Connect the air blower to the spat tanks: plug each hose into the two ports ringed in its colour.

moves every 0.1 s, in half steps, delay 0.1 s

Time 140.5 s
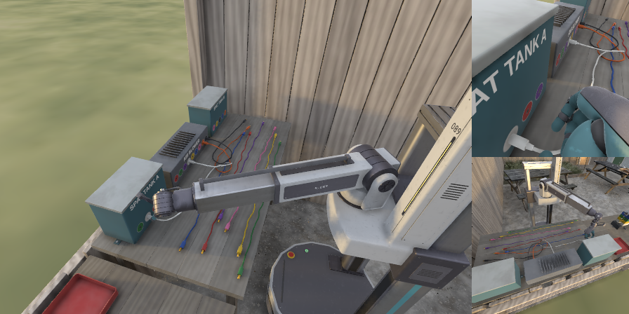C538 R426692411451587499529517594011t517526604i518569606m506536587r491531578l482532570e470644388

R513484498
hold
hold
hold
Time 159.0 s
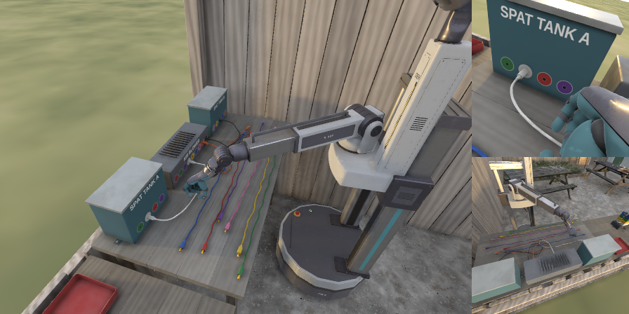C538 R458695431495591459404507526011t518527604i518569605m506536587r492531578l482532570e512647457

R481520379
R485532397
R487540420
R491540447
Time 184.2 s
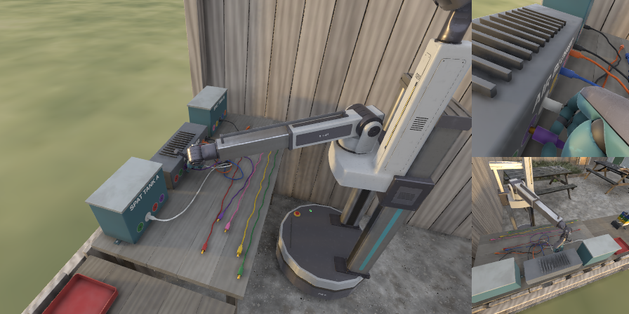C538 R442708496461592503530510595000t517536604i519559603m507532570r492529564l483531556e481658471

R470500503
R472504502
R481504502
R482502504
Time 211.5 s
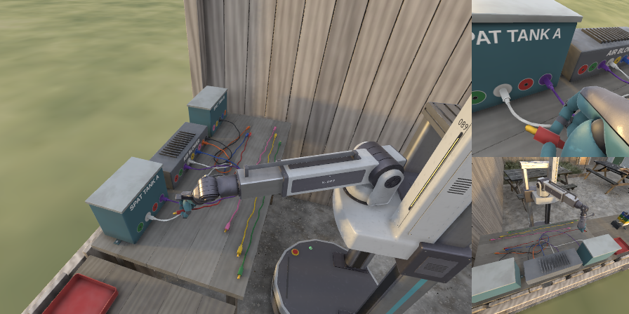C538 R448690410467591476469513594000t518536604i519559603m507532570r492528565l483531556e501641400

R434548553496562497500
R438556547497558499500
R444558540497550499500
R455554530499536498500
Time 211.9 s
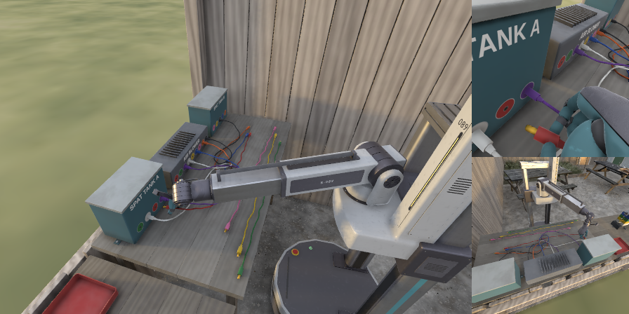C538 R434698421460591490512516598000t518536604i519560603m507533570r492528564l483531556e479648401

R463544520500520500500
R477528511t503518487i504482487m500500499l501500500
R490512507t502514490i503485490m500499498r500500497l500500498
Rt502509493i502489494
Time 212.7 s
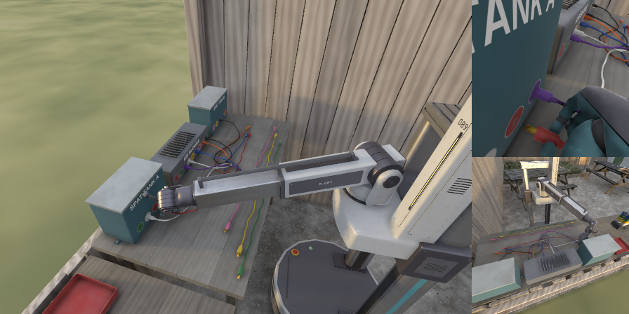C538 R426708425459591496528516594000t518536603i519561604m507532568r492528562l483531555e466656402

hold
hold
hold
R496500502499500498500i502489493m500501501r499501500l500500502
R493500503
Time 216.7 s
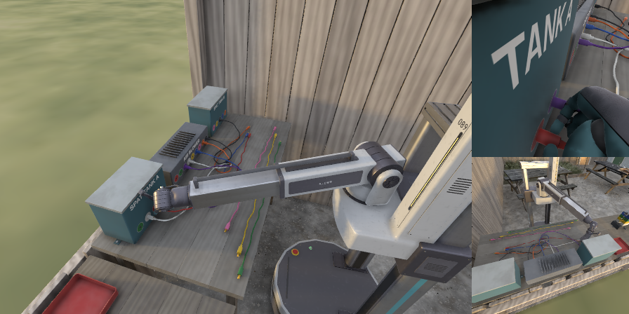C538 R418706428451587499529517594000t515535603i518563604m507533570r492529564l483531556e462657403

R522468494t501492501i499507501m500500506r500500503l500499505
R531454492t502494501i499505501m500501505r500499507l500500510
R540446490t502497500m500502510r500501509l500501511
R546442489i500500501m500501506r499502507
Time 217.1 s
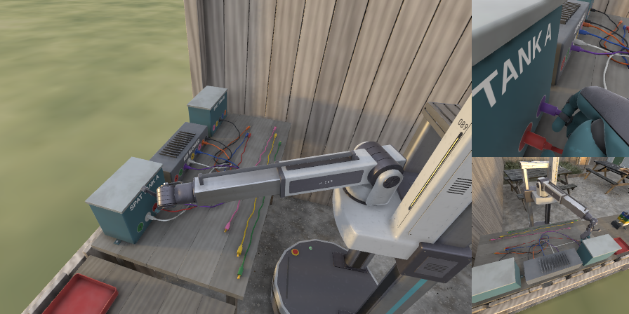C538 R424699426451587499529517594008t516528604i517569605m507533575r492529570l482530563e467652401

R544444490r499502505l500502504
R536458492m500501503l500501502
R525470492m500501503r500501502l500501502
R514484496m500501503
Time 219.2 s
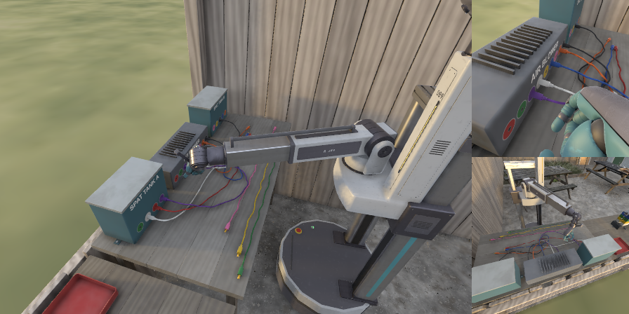C538 R447687464451587499529517594010t517527604i518569605m506536586r491531578l482532570e491640440

hold
hold
R514488498500496500500
R532478489500490500500
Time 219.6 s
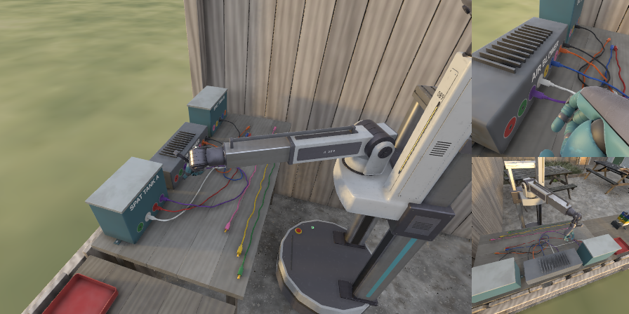C538 R447687463451587500529517594010t517527604i518569605m506536586r491531578l482532570e490640439

R548476480500476500500
R554486474499460498500
R559502465501448497500
R560514458501442497500
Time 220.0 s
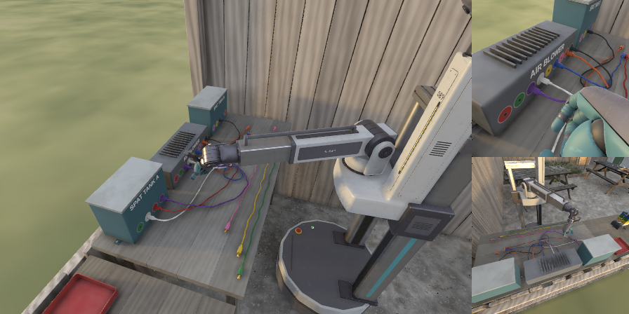C538 R457683458453587489508516598010t517527604i518569605m506536586r491531578l482532570e503637439

R556522456501438497500
R554522459501438497500
R552520460501436497500
R552520460501436497500
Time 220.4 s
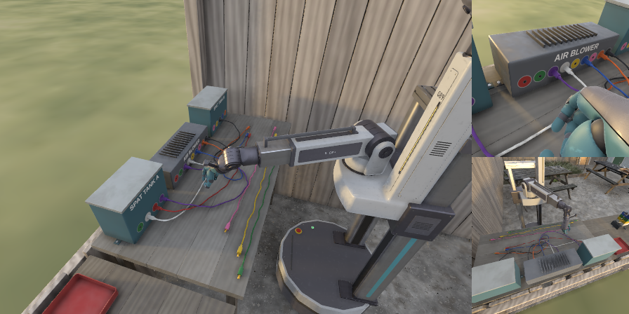C538 R469688448463589472465515592010t517527604i518569605m506536586r491531578l482532570e522640441

R550520461501438497500
R549522459502436499500
R549522459502436499500
R549524459501436497500
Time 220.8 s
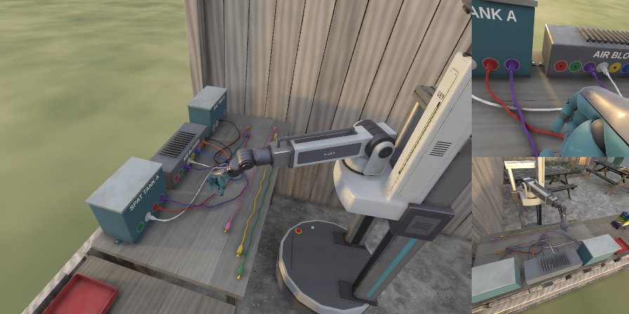C538 R480693438480590460427514567010t517527604i518569605m506536586r491531578l482532570e536643445

R549528459501438497500
R551532458500440500500
R545536459500444500500
R535538461500454500500
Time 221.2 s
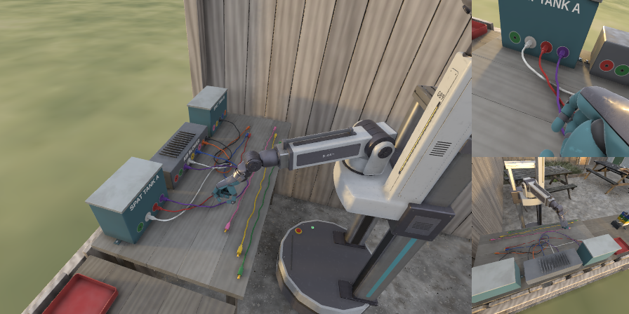C538 R490698430497590457407514535010t517527604i518569605m506536586r491531578l482532570e543647448

R521538470499470498500
R511534477499486498500
R503522488499494498500
hold
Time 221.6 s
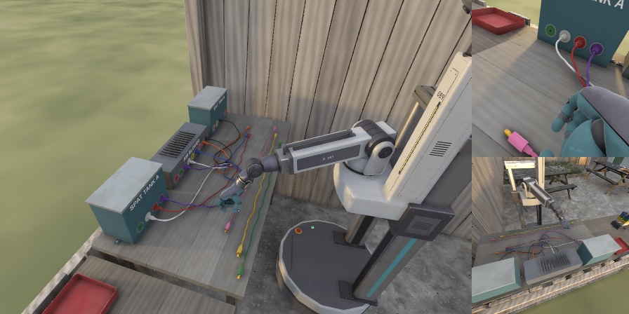C538 R497706422508591458402514512010t517527604i518569605m506536586r491531578l482532570e545653447

hold
hold
R499508489499508503500
R497516475500516504500
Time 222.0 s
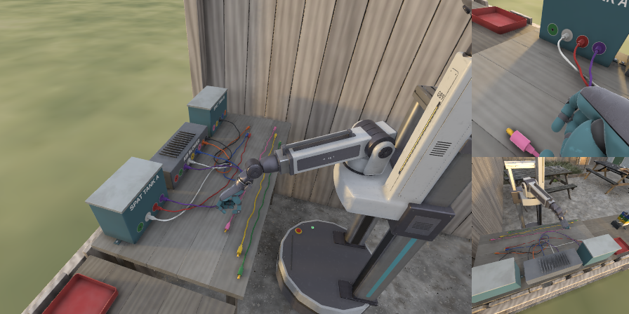C538 R496706422508590458402514512010t517527604i518569605m506536586r491531578l482532570e544654447

R497528466502522508500
R495536467502526510500
R497540475501520506500
R498538486
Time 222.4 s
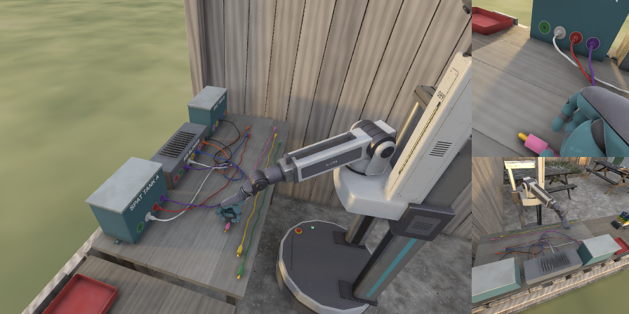C538 R495713415496591459404508528010t517527604i518569605m506536586r491531578l482532570e548659438

R499528494501502502500
R499518498
R499510503500500500500
hold
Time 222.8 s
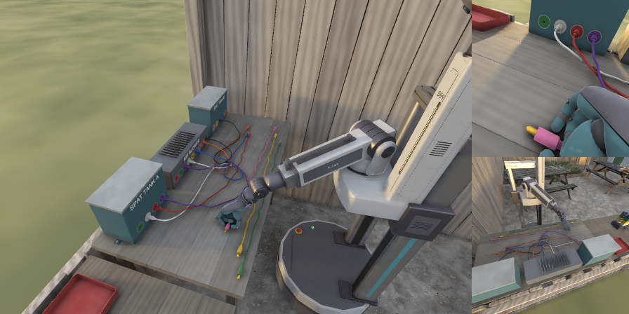C538 R495718413494591459405507530010t517527604i518568605m506536586r491531578l482532570e548665435

hold
Rt500502500i500499500
Rt500505500i500496500
R499504503
Ri500496500
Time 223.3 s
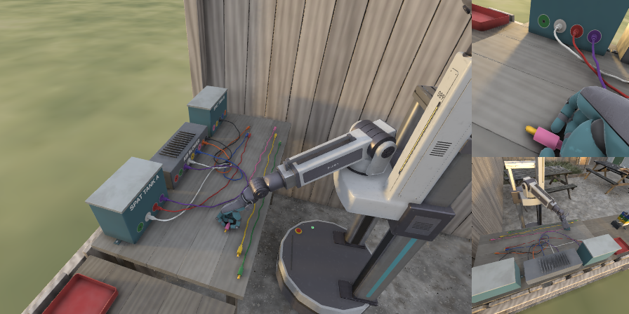C538 R495718413494591459405507530006t517530604i518566605m506536586r491531578l482532570e548665435

R501502502t500502500i500496500
Ri500496500
Rt500502500i500496500
Rt501503498i501496498
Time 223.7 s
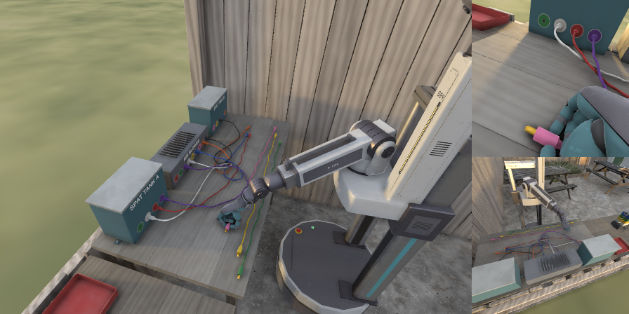C538 R495719413494591459405507530001t517533604i518561604m506536586r491531578l482532570e548665435

Rt502513492i503487492m500499497r500499496l501500498
Rt503522486i505480485m500498496l502499496
R499498503t502516490i502484489m500498496r500499496
R497486504t502515493i501487493m500498496r500499496l502500496
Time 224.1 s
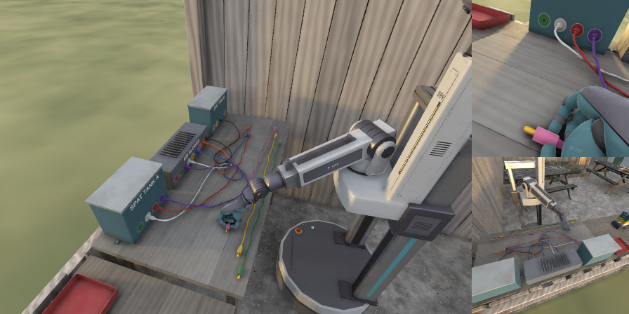C538 R495719413494591459405507530000t518534603i520559603m506535583r491530575l482531567e548665435

R495470504t501513494i501490495m500498496r500499496l501500496
R494450510i502489494m501499496r500499496l501499496
R490432516t501512492m501499496r500499496l501499496
R483414524m500499496r500499496l501500496
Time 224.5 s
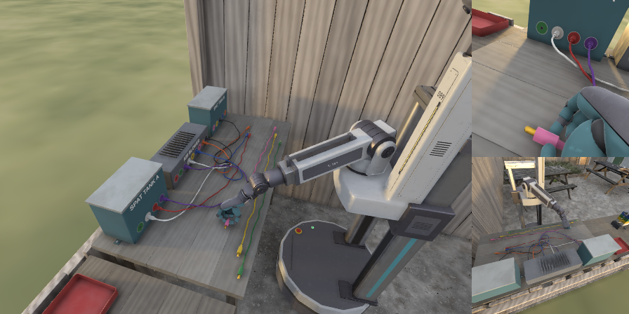C538 R494711415494591459405507530000t517535604i519559604m507533578r492529571l483531562e548660436

R475400532m500499496r500499496
R469392541t502515491i503486491m500499496r500499496l500500498
R464390550t503517489i504483489m500500497r500500496l500500498
R460394556500502500500t503520487i504481486m500500497
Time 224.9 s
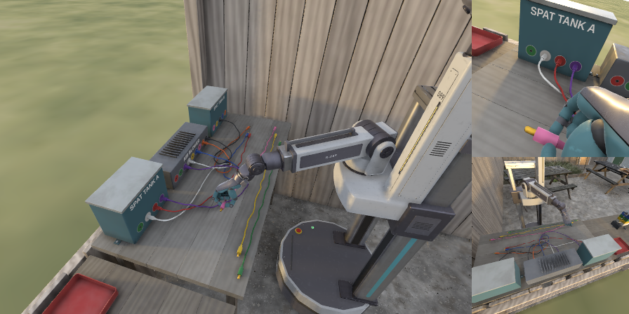C538 R489690422494591459405507530000t517535604i519559604m507532573r492528567l483531558e545644441

R459402564500506500500t503522485i505480484r500500497
R455414577500516500500t504524482i506478482m500501498r500501497
R453428587499526498500t504525481i506477481m500501498
R451446596499532498500
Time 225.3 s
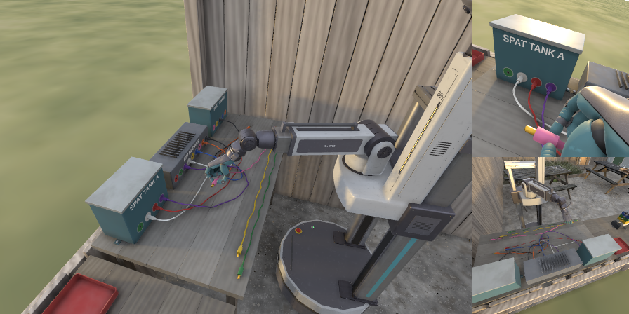C538 R481670436491591460407508537000t518535604i519559604m507532571r492529565l483531556e537628450

R449460606499536498500
R448478611501540497500
R451492612501542497500
R454500617499544498500
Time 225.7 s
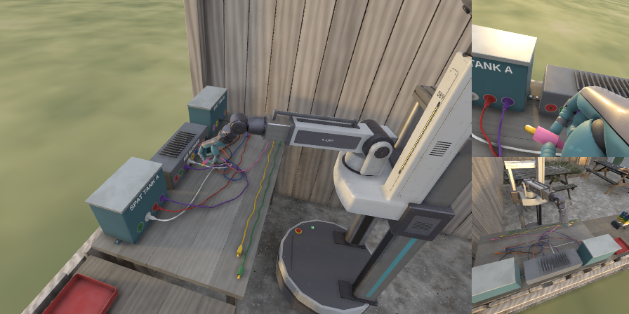C538 R470663458483591463421510560000t518536604i519559604m507533570r492529564l483531556e529620461

R459502619499544498500
R464504621501544497500
R471504622501544497500
R479504623499546498500
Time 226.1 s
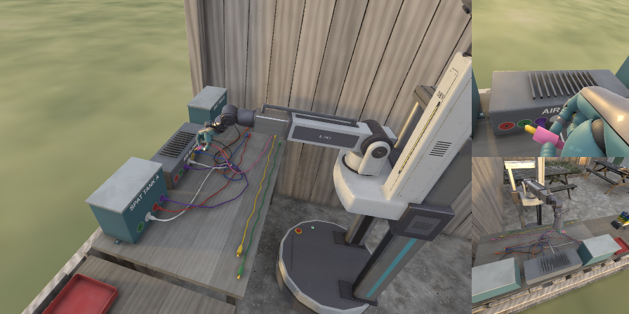C538 R462662482474591468443512581000t518536604i519559604m507533570r492529564l483531556e519619473

R488504623499546498500
R496510626499546498500
R502518621499544498500
R507540614499544498500
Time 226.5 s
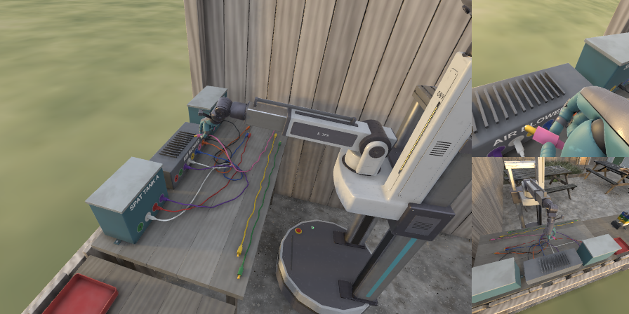C538 R460663508466591477472514595000t518536604i519559604m507533570r492529564l483531556e512618487

R510562601499542498500
R515588584499542498500
R518604567499540498500
R515616550499538498500
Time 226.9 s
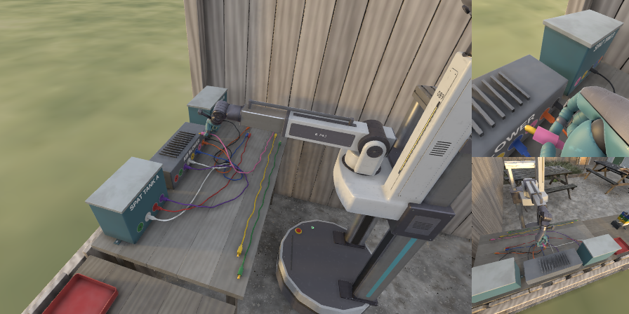C538 R462677528461591486502516599000t518536604i519559604m507533570r492529564l483531556e508628499

R513614541500536500500
R506606535500530500500
R496588529499522498500
R487564519499512498500
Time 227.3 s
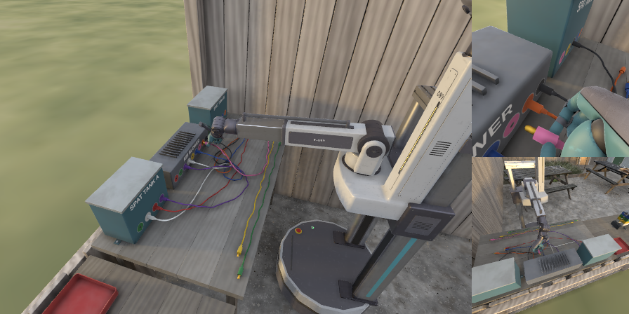C538 R464698536459591494523516596000t518536604i519559604m507533570r492529564l483531556e505647504

R484544512
R490522507t503523483i505479484
R497508504t502519486i504482487r500500498
Rt501515490i503486491m500499499r500499497l500500499
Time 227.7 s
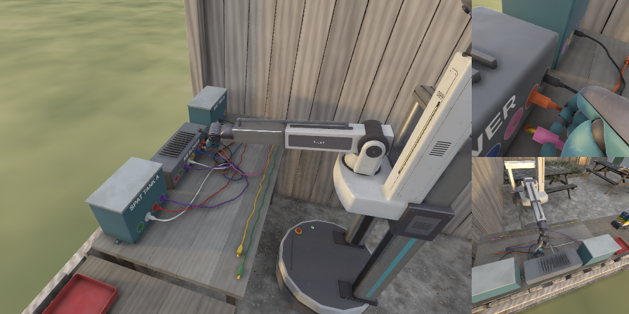C538 R462708539459591496528517594000t518536604i519559604m507533570r492529564l483531556e501656506

Rt501512492i502489493
Ri502488493r500500499l501500500
Rl501500502
R497500499501500502500
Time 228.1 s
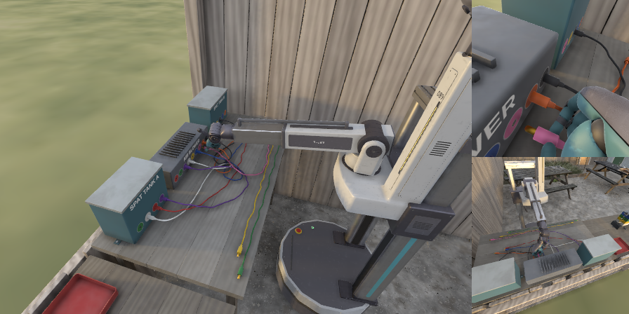C538 R462708539459591496528517594000t518536604i519560604m507532569r492528563l483531555e501656506

R494500501502500504500
R490502502501500506500
R488502503502500508500
R488502503502500508500
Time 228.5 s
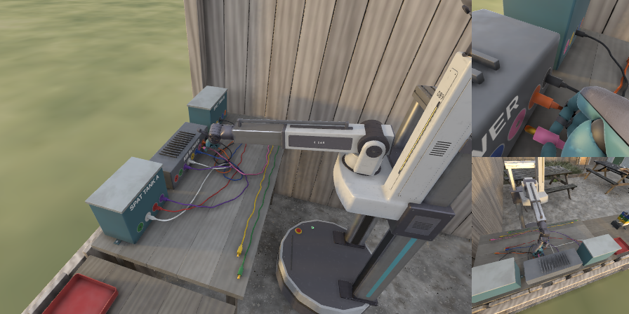C538 R461708539457590497528517595000t518536604i519560604m507532569r492528563l483531556e501657506

R490500502
R490500502t501511493m500501501
R488500503
R489500505
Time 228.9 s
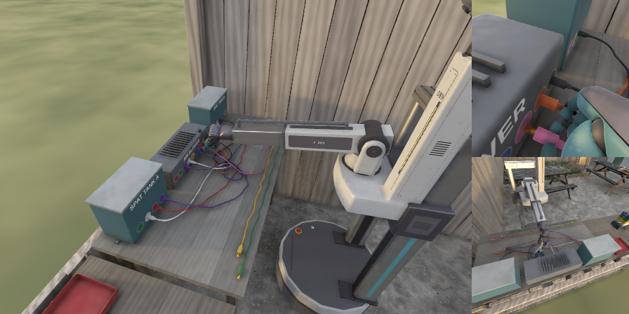C538 R458708540454589498527517595000t518536604i519560604m507532569r492528563l483531556e500657506

R489500505
R490500502
R492500502t502513492i503486491
Rt503515490i504484489
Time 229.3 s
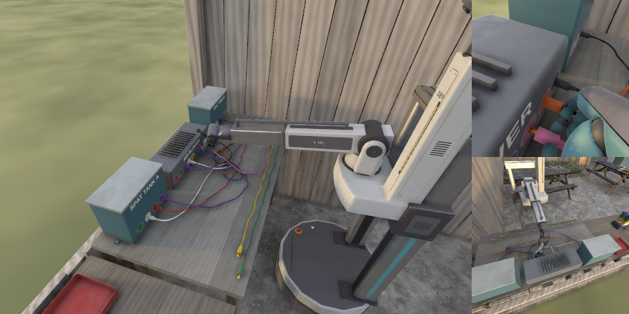C538 R457708541454589498528517595000t517536603i519560604m507533570r492528563l483531556e498657506

Rt503518489i504481487
Rt503520487i505480485
R492500502t504523483i506477481
R485502501t504524482i506476480
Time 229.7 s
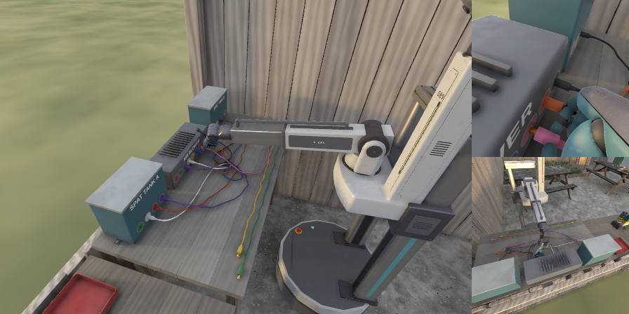C538 R457708541454589498528517595000t517536603i519560604m507533570r492528563l483531556e498657506

R477502502
R472500502
R467502500
R469504499500498500500
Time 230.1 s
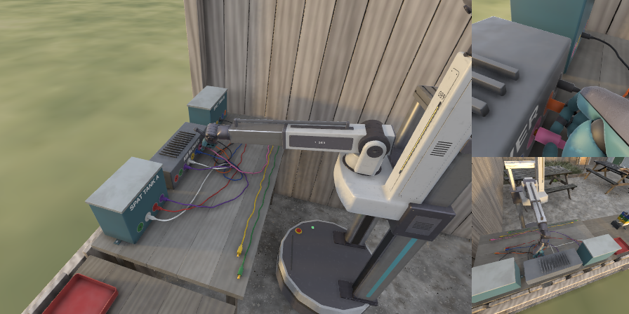C538 R455707541454589498529517594000t516536603i519560604m507533570r492528563l483531556e496657507

hold
R479504501
R481504502
R489504501
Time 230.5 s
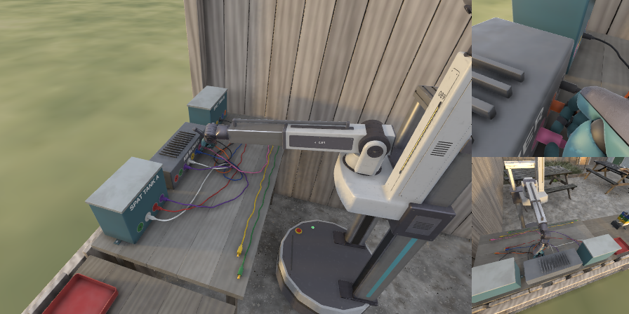C538 R454708541454589499529516594000t515537603i518561604m507533570r492528563l483531556e494658507

R496502500
hold
hold
R496502500t503518489i504481487
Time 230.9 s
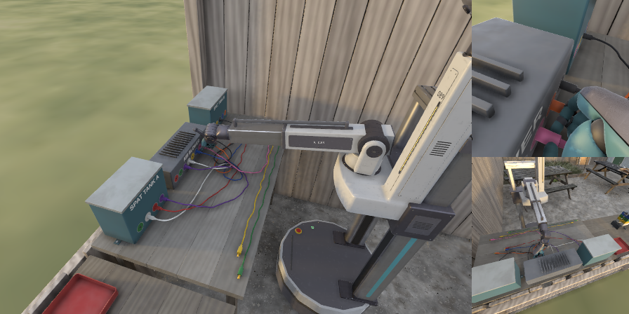C538 R454708541454589499528516595000t516537603i519561604m507533570r492528563l483531556e495657507

R496500500t501505497i501494497r500500499l500500501
R497498499t500499500i500501500r500500501l499500500
R497498499r499500500l501500500
R502496499t500499500r500500499l501500500
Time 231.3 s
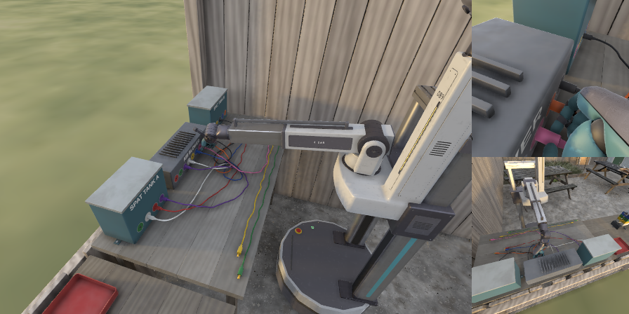C538 R454707541454589498528516595000t516536604i518563605m507533570r492528564l482531556e496657507

R506490499t500499500i500500499r500500499
R516476497t500496499i499502500
R528462498501500497500t501492501i499506501m500501506r500500503l500501504
R548452508501500493500i499505501m500502509r499501509l500499507
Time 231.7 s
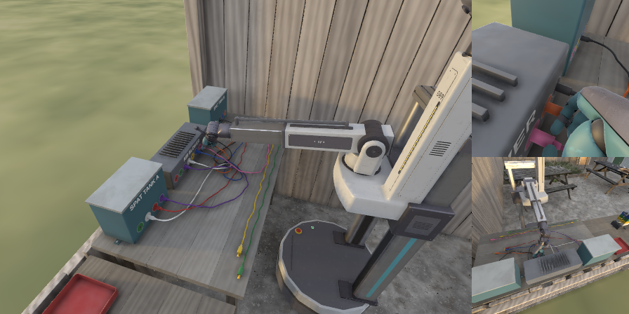C538 R456704541454589498528517595001t516533603i518565605m507533570r492528564l483531556e497655506

R567450524502498490500t501496500m499502509l499501507
R588462545503498488500m499502508l499501509
R602476562502498486500r500502506l500501507
R609490570501498484500m500501503r500501503l500501503
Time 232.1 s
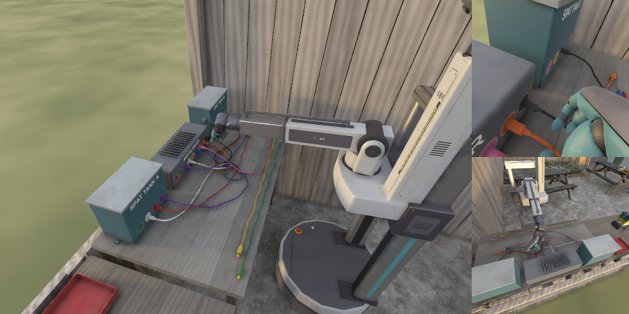C538 R472695547461592499528513595010t517527604i517569605m506535581r492529573l482531565e508646509

R607496571503496483500m500501503r500501503l500501502
R607500571503498483500m500501503l500501502
R609504572504498485500l500501503
R607514571502500490500m500501502r500501501
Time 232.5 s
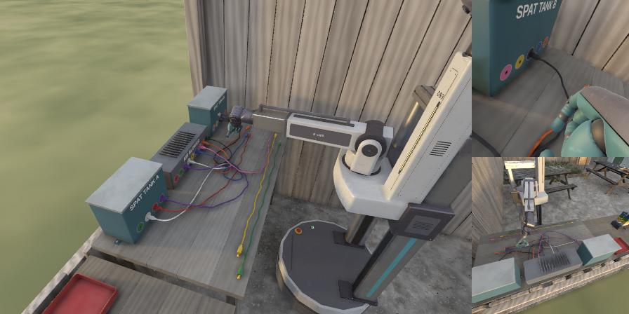C538 R496694561471596499527509596010t517527604i517569605m506536585r492531577l482532569e525644521

R605526568501500493500
R586538556
R568548545m500500501
R542550529
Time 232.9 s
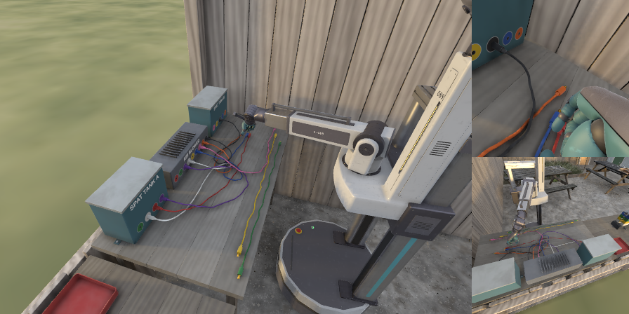C538 R516700574475597499526507596011t517527604i517569605m506536586r492532578l482533570e543647531

R523544516
R507526506
hold
hold
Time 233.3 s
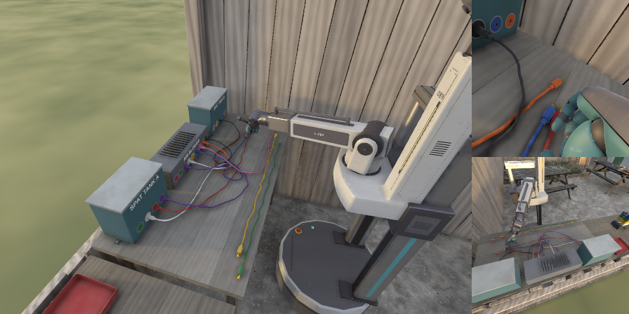C538 R521708577475597500526507596010t517527604i517569605m506536587r492532578l482533570e548654534

hold
hold
hold
R497502499
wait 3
R497514504
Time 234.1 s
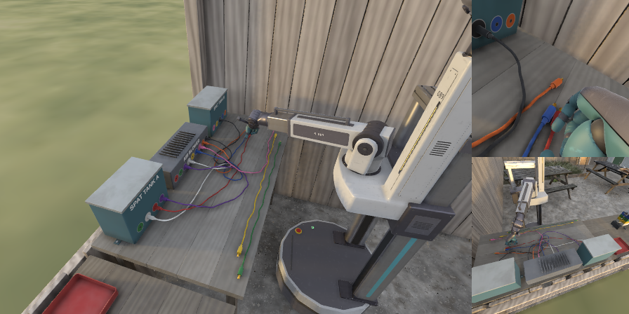C538 R520708577475597500527507596010t517527604i517569605m506536587r492532578l482533570e548655534

R497528508
R496536506
R497534504
R498528501
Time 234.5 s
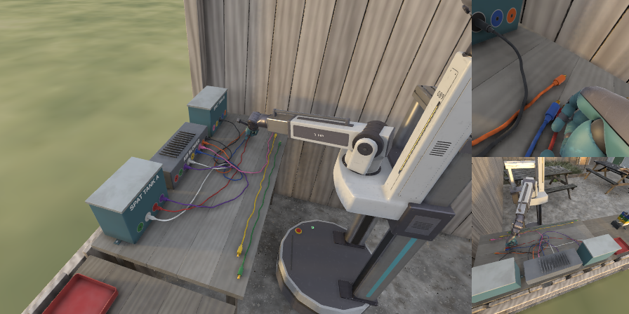C538 R520713578475597500527507596010t517527604i517569605m506536587r492532578l482533570e547659535

R500522500
R500514500
R500508500
R504504498
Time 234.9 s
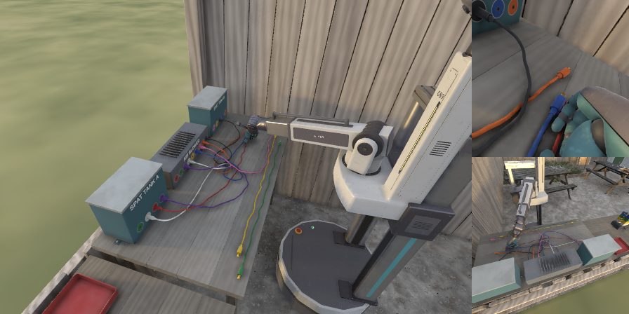C538 R520717578475597500527507596010t517527604i517569605m506536587r492532578l482533570e547663535

R508502498
R516500497
R524500495
R529500495
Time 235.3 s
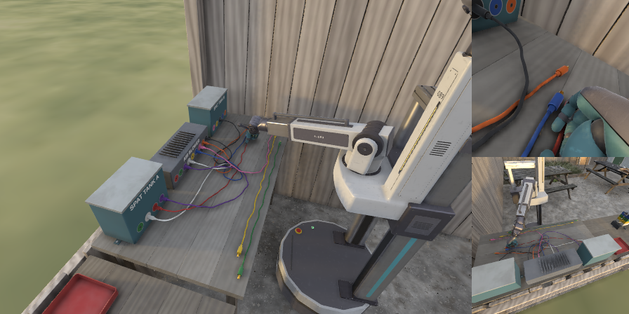C538 R522718578475597500527507596010t517527604i517569605m506536587r492532578l482533570e549663535

R531500494
R529500495500500500500
R524500495
R514502498
